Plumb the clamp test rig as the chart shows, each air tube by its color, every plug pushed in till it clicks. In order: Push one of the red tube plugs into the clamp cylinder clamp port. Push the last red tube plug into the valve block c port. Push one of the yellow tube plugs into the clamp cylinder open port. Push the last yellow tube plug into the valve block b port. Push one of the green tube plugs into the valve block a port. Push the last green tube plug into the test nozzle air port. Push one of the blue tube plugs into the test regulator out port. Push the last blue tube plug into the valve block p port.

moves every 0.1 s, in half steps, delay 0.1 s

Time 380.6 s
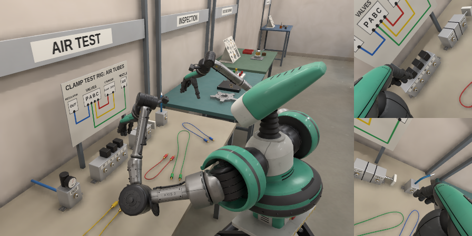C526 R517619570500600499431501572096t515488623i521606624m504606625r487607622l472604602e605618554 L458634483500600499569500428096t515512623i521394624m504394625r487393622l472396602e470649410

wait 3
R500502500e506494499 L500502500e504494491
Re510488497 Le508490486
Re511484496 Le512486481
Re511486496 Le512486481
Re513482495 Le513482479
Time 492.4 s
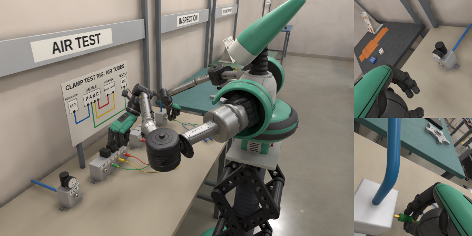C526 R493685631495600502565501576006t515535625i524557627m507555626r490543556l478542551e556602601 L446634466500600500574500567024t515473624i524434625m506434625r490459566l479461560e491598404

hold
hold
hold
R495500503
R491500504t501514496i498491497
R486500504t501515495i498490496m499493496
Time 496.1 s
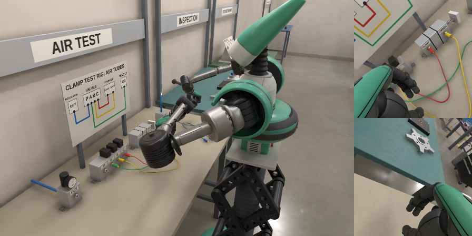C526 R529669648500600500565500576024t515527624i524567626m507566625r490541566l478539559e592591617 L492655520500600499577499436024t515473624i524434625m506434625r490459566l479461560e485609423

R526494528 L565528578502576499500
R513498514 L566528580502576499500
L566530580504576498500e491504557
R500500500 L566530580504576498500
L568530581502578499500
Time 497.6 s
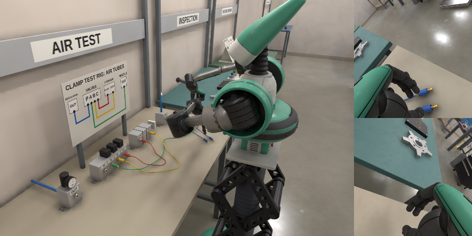C526 R533668652500600501565500576024t515527624i524567626m507566625r490541566l478539559e595591617 L545683583501600499425500434024t515473624i524434625m506434625r490459566l479461560e507621490

L507516510
hold
hold
hold
L476510500500498500500
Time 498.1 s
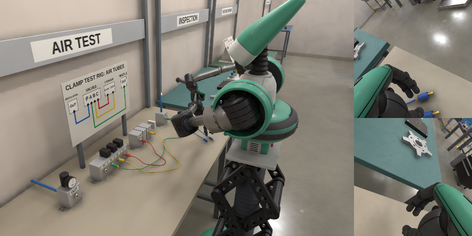C526 R532668652500600501565499576024t515527624i524567626m507566625r490541566l478539559e595591617 L546685584500600499425500434024t515473624i524434625m506434625r490459566l479461560e508622491

L457520498
L463518497500498500500
hold
hold
hold
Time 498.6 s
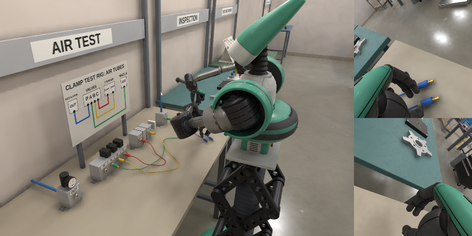C526 R532668652500600501565499576024t515527624i524567626m507566625r490541566l478539559e595591617 L540688584501600500425500433024t515473624i524434625m506434625r490459566l479461560e508623490

hold
L500500500
L500502500
L502506499
L504512498
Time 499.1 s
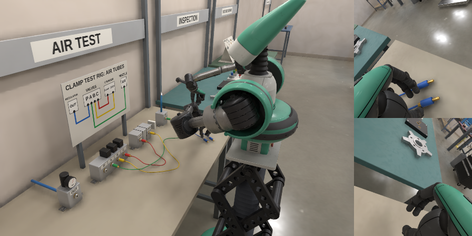C526 R532668652500600501565499576024t515527624i524567626m507566625r490541566l478539559e595591617 L540688584500600499425500433024t515473624i524434625m506434625r490459566l479461560e508623490

L501518497
L501522497
L500522500
L500520500
L500514500
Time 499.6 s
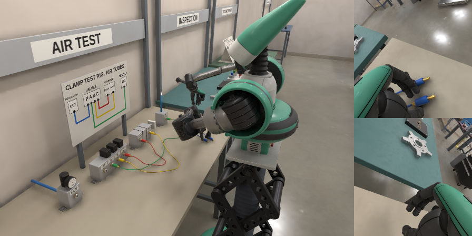C526 R532668652500600501565499576024t515527624i524567626m507566625r490541566l478539559e595591617 L541693584500600499425500433024t515473624i524434625m506434625r490459566l479461560e510625490

L500508500
L502506499
hold
hold
L500504500t500495500i500505500m500505500
hold
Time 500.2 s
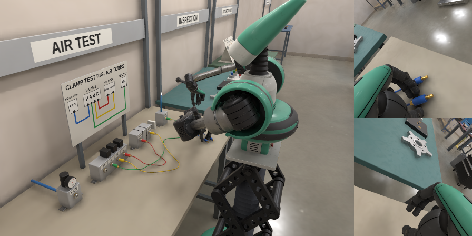C526 R532668652500600501565499576024t515527624i524567626m507566625r490541566l478539559e595591617 L541695584500600500425500433024t515473624i524434625m506434625r490459566l479461560e511626490

Li500505500m500506500
Lt500494500i500505500m500506500
Lt500494500i500505500m500506500
Lt500494500i500505500m500506500
Lt500493500i500505500m500506500
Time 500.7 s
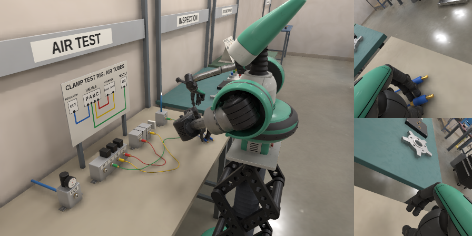C526 R532668652500600501565499576024t515527624i524567626m507566625r490541566l478539559e595591617 L541695584500600499425500433013t515470625i524441626m506442626r490459566l479461560e511626491

Lt500496499i500505500m500501499
Lt500495499i500503500m500502499
Lt501489497i499504499m499505498r500500499l500500499
Lt501484496i498506498m499507498r500500497l500500497
Lt502480495i498507497m499508497l501500497
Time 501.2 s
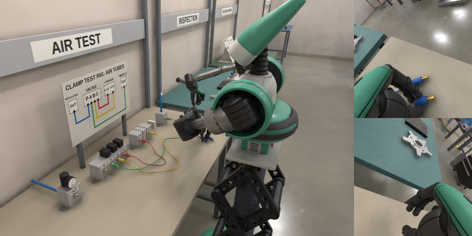C526 R532668652500600501565499576024t515527624i524567626m507566625r490541566l478539559e595591617 L541695584500600499425500433008t515468625i524445626m506446626r490459566l479461559e511626491

L499498498r500500497
L498486496t502482494m500508496r500500497l501499498
L495460494500496500500t502482494i498509497l500500498
L490430487500488500500r500500497l500500498e451472474
L472424464500472500500r500500497l500500498e431474446
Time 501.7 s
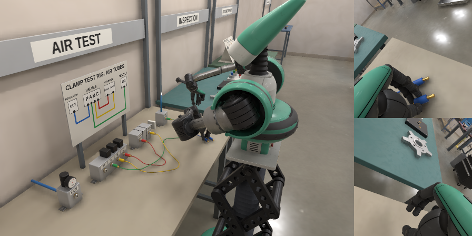C526 R532668652500600501565500576024t515527624i524567626m507566625r490541566l478539559e595591617 L540691583500600499426500433005t515465625i524443626m507447626r490460562l479460556e509625489

L449440433500456500500e426496407
L428464407499444498500r500499497l500499498e432506377
L422482397499438498500
L421490396499432498500
L421496396497428499500r499499498l500499498
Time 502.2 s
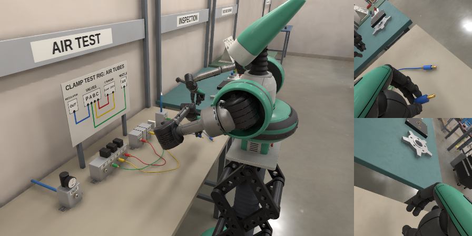C526 R532668652500600501565499576024t515527624i524567626m507566625r490541566l478539559e595591617 L525678563500600500463500407004t515464625i524443627m507448626r491459557l479459553e490623458

L422496397497426499500
L425496400498424501500
L427496404498424501500
L429496407497424499500
L431498408497424499500e517500426
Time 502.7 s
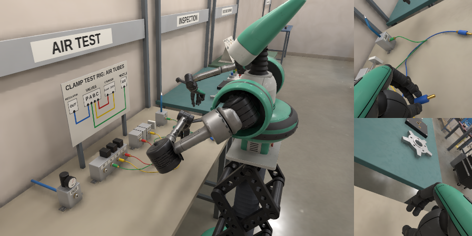C526 R532668652500600501565500576024t515527624i524567626m507566625r490541566l478539559e595591617 L506676538501600501529501404004t515464625i524443627m507448626r490458556l478458551e491626429

L432498410496424500500
L433498412496424500500
L434496414498422501500
L434498414498422501500
L433498412496424500500e512492468
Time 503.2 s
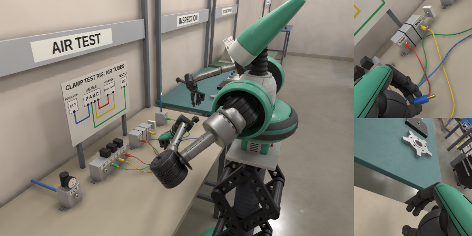C526 R532668652500600501565500576024t515527624i524567626m507566625r490541566l478539559e595591617 L489674515500600501583500444004t515464625i524443627m507448625r490458556l478458551e496625415

L435498411496424500500e508490474
L433498412497422499500e505488478
L432500410497422499500e502486481
L431498408497424499500e501484482
L430498407496424500500e502488486
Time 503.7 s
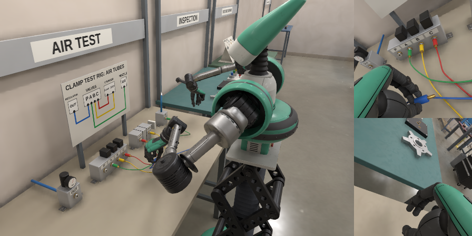C526 R532668652500600501565499576024t515527624i524567626m507566625r490541566l478539559e595591617 L473673495500600501600500502004t515464625i524443627m507448625r490458556l478458551e497622409

L429500403497424499500e505492487
L425506400497424499500e505492487
L423514397497424497500e503496492
L423520397497426497500e502496495
L423524395497430499500e501498497
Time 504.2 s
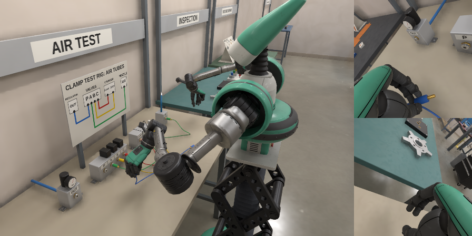C526 R532668652500600501565500576024t515527624i524567626m507566625r490541566l478539559e595591617 L452674468500600500572499569004t515464625i524443627m507448625r490458556l478458551e499619405

L421526396498436501500e500498500
L420526398498442501500e496500506
L420530422498454501500e487506524
L419536458498468501500
L430534493500482500500
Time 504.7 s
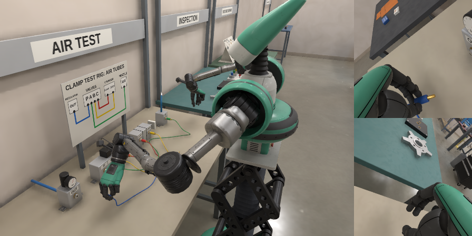C526 R532668652500600501565499576024t515527624i524567626m507566625r490541566l478539559e595591617 L432681444501600500529500596004t515464625i524443627m507448625r490458556l478458551e496620409

L450522510
L473512513
hold
hold
L500500500
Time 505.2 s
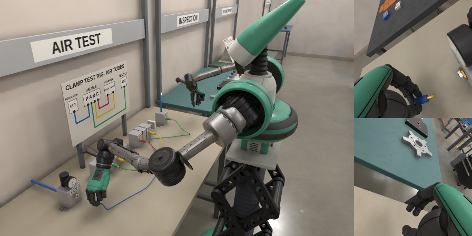C526 R532668652500600501565499576024t515527624i524567626m507566625r490541566l478539559e595591617 L422685445501600500524500597004t515464625i524443627m507448625r490458556l478458551e493622416

hold
hold
hold
hold
L504502498
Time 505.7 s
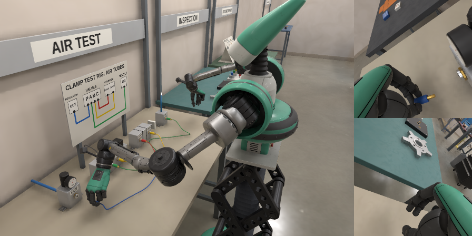C526 R532668652500600501565499576024t515527624i524567626m507566625r490541566l478539559e595591617 L422686445500600500525500597004t515464625i524443627m507448625r490458556l478458551e493622416

L518512492
L534524484
L534538484
L525544488
L513530494
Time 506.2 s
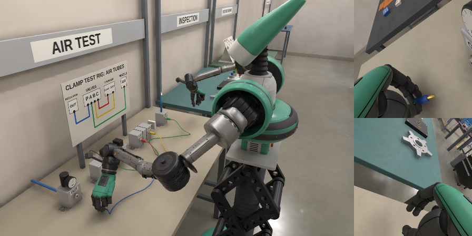C526 R533668652500600501565499576024t515527624i524567626m507566625r490541566l478539559e595591617 L429693442500600500525500597004t515464625i524443627m507448625r490458556l478458551e497624412

L504512500
hold
hold
L499500498500500500500
hold
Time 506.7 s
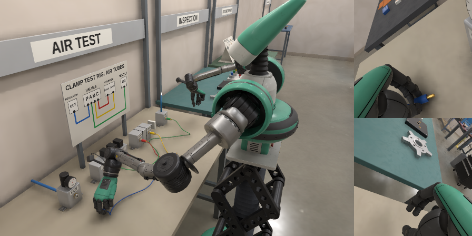C526 R533668652500600501565500576024t515527624i524567626m507566625r490541566l478539559e595591617 L429693442499600500525500597004t515464625i524443627m507448625r490458556l478458551e497624412

hold
L500502500
hold
L500500500
hold
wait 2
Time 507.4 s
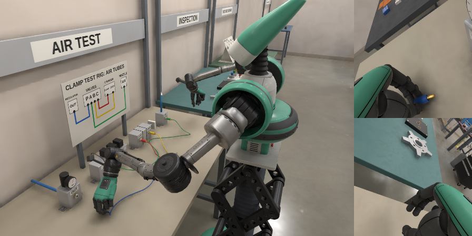C526 R532668652500600501565499576024t515527624i524567626m507566625r490541566l478539559e595591617 L429693442499600500524500597004t515464625i524443627m507448625r490458556l478458551e497624412

Lt502485495m499507497r500499500
Lt501490496i499506497m499502498r500500501l500501501
Lt501500499i499497499m500493500r500501504l501502505
Lt500507500i501489500m500486500r500502508
Lt500509500i500490499m500486500r500501506l500501504
Lt500509500i500493499m500488500
Lt500504500i499499499m500496500r500500502l500500502
